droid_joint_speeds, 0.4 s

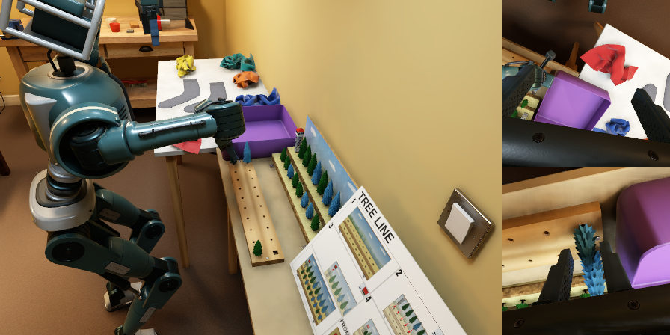R joints 99 16 -114 105 -114 72 -73, 479 -39 46, 43 -8 -90, 19 98 0, 31. L joints 155 31 -99 99 149 -106 72, 269 103 445, 0 0 -100, 0 100 0, 110. Torso joints 331. Base. Camera 86 -974 758, 35 71 -61, 90 -42 3

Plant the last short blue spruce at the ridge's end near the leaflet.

[-0.07, -0.02, -0.05, -0.04, -0.08, -0.05, 0.02, 0.78, 0.00, 0.00, 0.00, 0.00, 0.00, 0.00, 0.00, 0.00, 0.000, 0.000, 0.000, 0.000]
